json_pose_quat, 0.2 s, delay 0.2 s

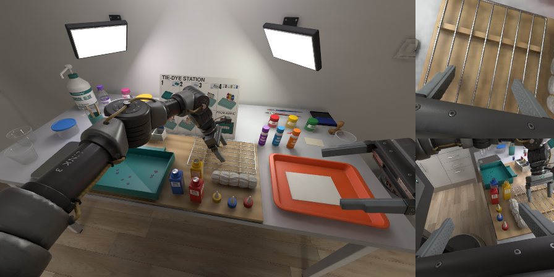R 355 -220 301, 13 90 -42, 99 -13 3, 110. L 661 -4 40, -2 -49 -87, -100 6 0, 96. Camera 135 9 559, 76 8 -65, 11 -99 0
{"right": {"position": [0.355, -0.220, 0.301], "rotation": [0.344, -0.628, -0.563, -0.414], "gripper": 0.110}, "left": {"position": [0.661, -0.004, 0.040], "rotation": [0.182, 0.665, -0.703, 0.174], "gripper": 0.096}}

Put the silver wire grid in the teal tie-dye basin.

{"left": {"position": [0.661, -0.004, 0.029], "rotation": [0.181, 0.665, -0.703, 0.174]}}
